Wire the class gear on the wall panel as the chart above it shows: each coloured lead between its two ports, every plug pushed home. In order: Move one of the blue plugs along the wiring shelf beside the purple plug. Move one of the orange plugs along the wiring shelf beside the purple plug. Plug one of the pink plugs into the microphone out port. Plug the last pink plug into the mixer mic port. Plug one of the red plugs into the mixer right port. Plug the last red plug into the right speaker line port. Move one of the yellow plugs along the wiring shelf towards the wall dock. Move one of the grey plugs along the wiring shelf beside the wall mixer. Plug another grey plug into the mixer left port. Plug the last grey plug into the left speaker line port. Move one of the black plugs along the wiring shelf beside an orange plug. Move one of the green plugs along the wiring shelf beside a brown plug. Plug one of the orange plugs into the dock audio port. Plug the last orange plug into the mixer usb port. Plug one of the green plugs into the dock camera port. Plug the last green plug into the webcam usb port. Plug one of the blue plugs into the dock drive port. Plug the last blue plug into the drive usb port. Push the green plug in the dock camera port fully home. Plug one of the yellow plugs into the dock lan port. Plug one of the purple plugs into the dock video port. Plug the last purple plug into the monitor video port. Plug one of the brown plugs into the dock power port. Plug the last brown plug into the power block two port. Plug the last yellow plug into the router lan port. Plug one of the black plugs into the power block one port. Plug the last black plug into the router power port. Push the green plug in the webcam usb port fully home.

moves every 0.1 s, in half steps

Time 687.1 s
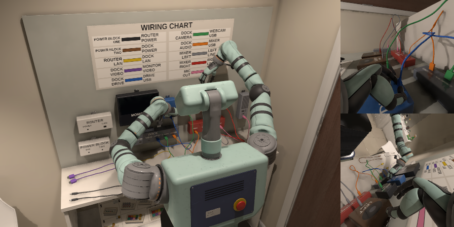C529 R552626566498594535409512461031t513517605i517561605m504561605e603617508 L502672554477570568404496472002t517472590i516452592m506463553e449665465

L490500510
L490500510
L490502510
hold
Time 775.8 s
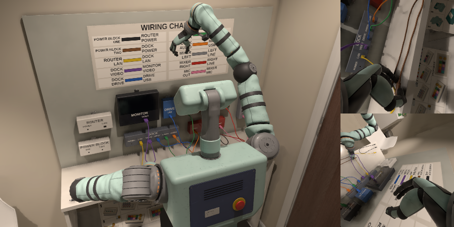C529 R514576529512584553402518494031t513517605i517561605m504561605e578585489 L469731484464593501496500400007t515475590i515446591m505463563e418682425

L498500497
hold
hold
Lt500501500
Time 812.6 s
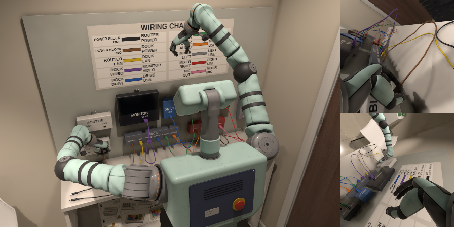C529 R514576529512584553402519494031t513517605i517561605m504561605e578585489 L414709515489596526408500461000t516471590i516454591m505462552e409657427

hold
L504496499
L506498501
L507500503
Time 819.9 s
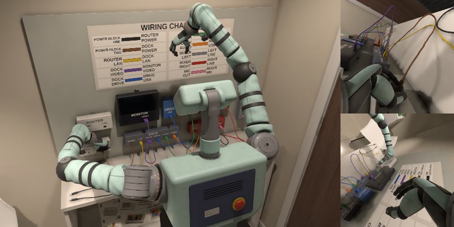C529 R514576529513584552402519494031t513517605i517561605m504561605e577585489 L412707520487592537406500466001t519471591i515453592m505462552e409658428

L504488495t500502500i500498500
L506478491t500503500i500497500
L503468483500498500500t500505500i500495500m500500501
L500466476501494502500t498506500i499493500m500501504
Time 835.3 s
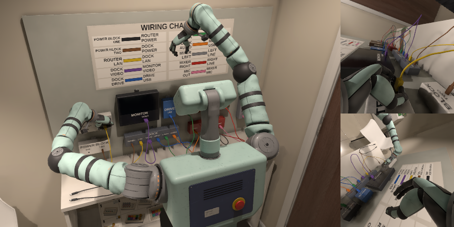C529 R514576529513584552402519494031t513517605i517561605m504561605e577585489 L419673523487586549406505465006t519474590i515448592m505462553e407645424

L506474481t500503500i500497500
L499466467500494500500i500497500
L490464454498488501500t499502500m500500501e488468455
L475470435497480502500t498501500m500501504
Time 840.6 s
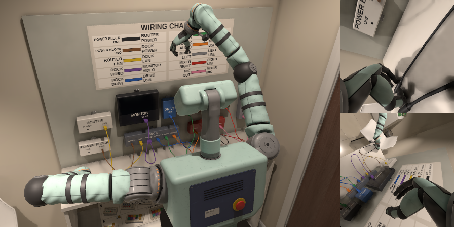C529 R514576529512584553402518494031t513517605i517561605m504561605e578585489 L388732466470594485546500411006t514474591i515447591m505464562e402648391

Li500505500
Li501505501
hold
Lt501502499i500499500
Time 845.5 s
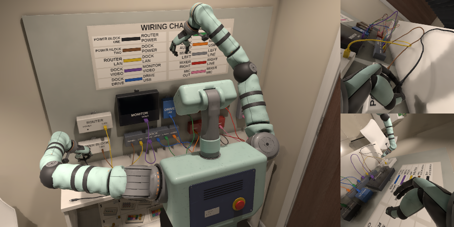C529 R514576529513584553402519494031t513517605i517561605m504561605e578585489 L395707501486596524414501449000t515469590i516454591m506462552e404651412

L518508534501528502500
L518506529500524500500
L513504523498518501500
L510502515501512502500t502487494i503513491
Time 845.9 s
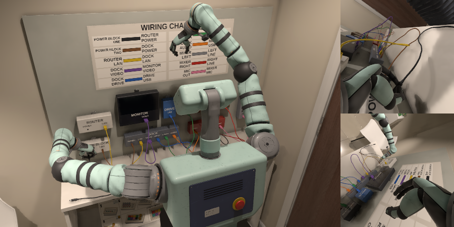C529 R514576529512584553402519494031t513517605i517561605m504561605e578585489 L397709507490596526407501463000t515469590i516454591m506462552e408655424

L506500505501506502500t501492497i502510494
Lt501494498i502508495
Lt501493497
hold
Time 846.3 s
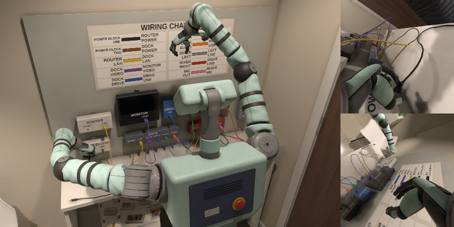C529 R514576529512584553402519494031t513517605i517561605m504561605e578585489 L398710508491596526406500466000t515470590i518454591m506462552e408656425

hold
hold
L504496499500502500500
L503494501
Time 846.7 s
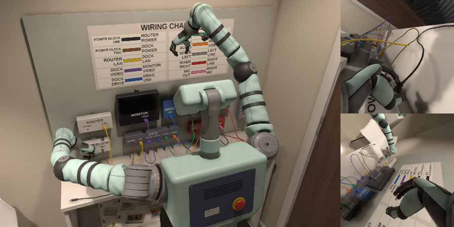C529 R514576529512584553402519494031t513517605i517561605m504561605e578585489 L398710508491596526406500467000t514470590i519454591m506462552e408656426

L498492501
L497492502e506512513
L498492504e507514514
L497494502e507508514
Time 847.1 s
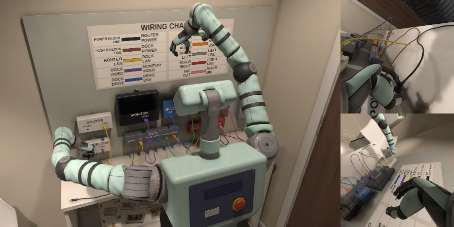C529 R514576529512584553402519494031t513517605i517561605m504561605e578585489 L397709509491596526406500467000t514470590i519454591m506462552e409658427

L498492501
L503494501
L502494499
Lt503493497i499509494
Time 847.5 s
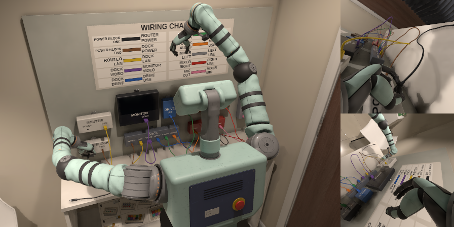C529 R514576529512584553402519494031t513517605i517561605m504561605e578585489 L396708509491596526406500467000t514470590i519454591m506462552e410657428

hold
hold
Li501508495
hold
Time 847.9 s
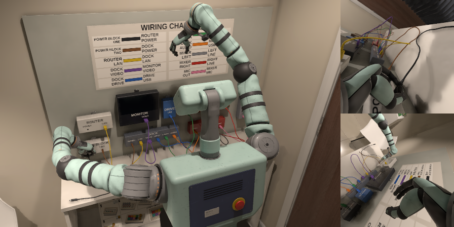C529 R514576529512584553402519494031t513517605i517561605m504561605e578585489 L396708510491596526406500467000t516471591i516454591m506462552e410657428

hold
L506498498
L507498500
L508498502
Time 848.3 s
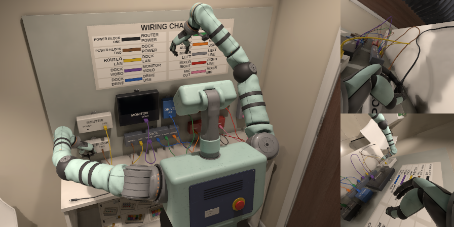C529 R514576529512584553402519494031t513517605i517561605m504561605e578585489 L397709510491596526406500467000t517471591i516454591m506462552e410658428

L510498500
L509498499
L507498500
hold
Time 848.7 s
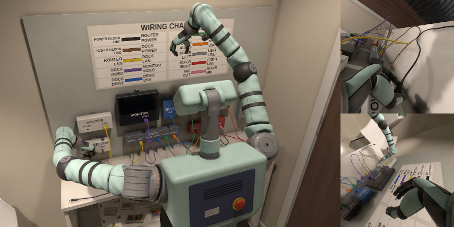C529 R514576529512584553402519494031t513517605i517561605m504561605e578585489 L398709510491596526406500467000t517471591i516454591m506462552e410658428

hold
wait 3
L506494498
L507494500t499492497
L506494501
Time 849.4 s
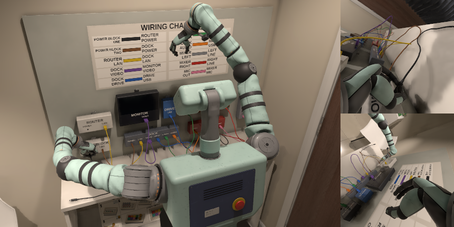C529 R514576529512584553402519494031t513517605i517561605m504561605e578585489 L398709511491596526406500467000t516471591i516454591m506462552e410658428

hold
hold
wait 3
L502496496
L501494497
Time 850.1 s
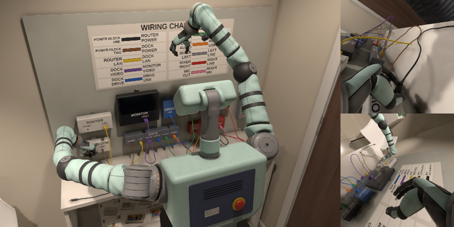C529 R514576529512584553402519494031t513517605i517561605m504561605e578585489 L398709511491596526406500467000t516471591i516454591m506462552e410658428

hold
L501496502
L501496502
L502494503
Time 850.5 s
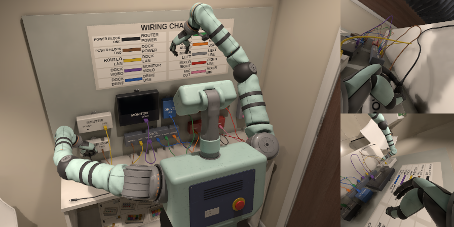C529 R514576529512584553402519494031t513517605i517561605m504561605e578585489 L398709511491596526406500467000t516471591i516454591m506462552e410658429

L501494504
Lt500490495i502510493
Lt500488494i503512492
Lt500486492i503513490
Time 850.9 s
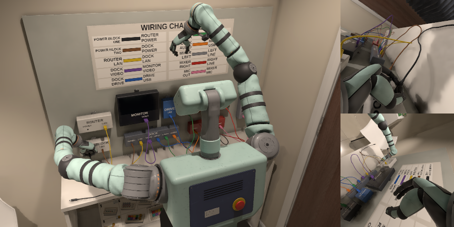C529 R514576529512584553402519494031t513517605i517561605m504561605e578585489 L398709511491596526406500467000t516471591i516454591m506462552e411658430

Lt500485491i503514489
L503496498t501483490i504516488
Lt501482489i504517487
hold
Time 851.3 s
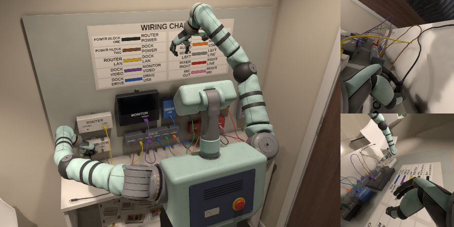C529 R514576529512584553402519494031t513517605i517561605m504561605e578585489 L398709511491596526406500467000t516470591i516454591m506462552e410658430

hold
hold
hold
Lt500485491i504515489
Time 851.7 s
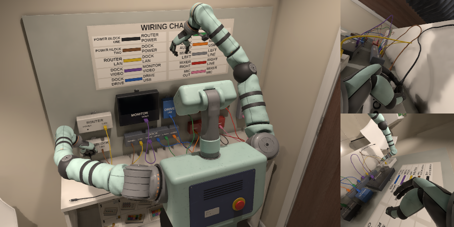C529 R514576529512584553402519494031t513517605i517561605m504561605e578585489 L398709511491596526406500467000t516470591i516454591m506462552e410658430

L500496500t499490494i503511492m500499498
Lt498495497i502507495
L497494499503498501500t498497498i501505496
L497492499504498502500t498496498m500500501
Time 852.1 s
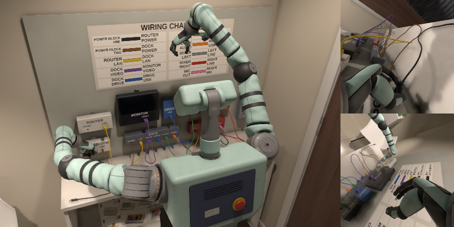C529 R514576529512584553402519494031t513517605i517561605m504561605e578585489 L397709511491596527406500466001t515471590i516453591m506461550e410658430

L498492501504498502500t498495498i500506496
L500492500t499494498m500501502
L500494500503498501500
Li502507496
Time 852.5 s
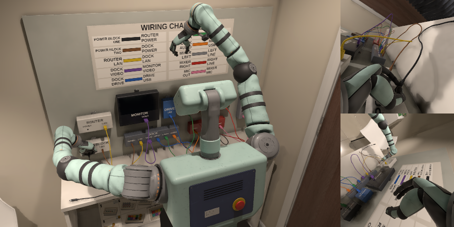C529 R514576529512584553402519494031t513517605i517561605m504561605e578585489 L397708512489595529406500465001t515471591i516453591m506462552e410658428

hold
hold
hold
hold
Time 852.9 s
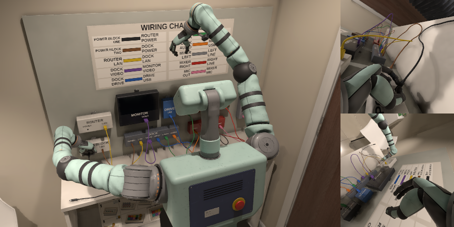C529 R514576529512584553402519494031t513517605i517561605m504561605e578585489 L396708512489595529406500465000t515471591i518454591m506462552e410658428

hold
Lt500489495i500511493m500500501
L502496499501500502500t501484491i501515489
Lt502482489i502516487
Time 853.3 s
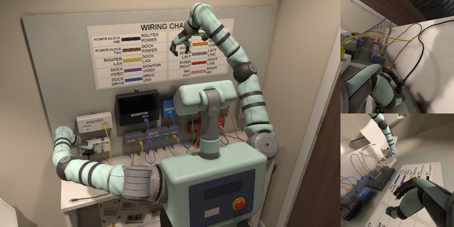C529 R514576529512584553402519494031t513517605i517561605m504561605e578585489 L396708512489595530406500465000t514471591i517454591m506462553e410658428

L503494501503500501500
Lt503481489i503517487
L502492503
Lm500500499
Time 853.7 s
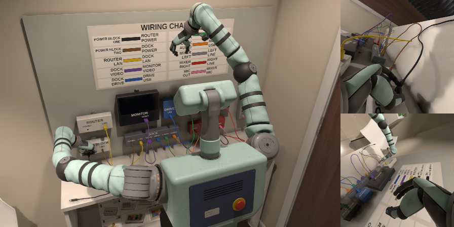C529 R514576529512584553402519494031t513517605i517561605m504561605e578585489 L396708512489595531406500465000t514471591i516453591m506462553e409658428

L499494503
L501496502
L502496503
hold
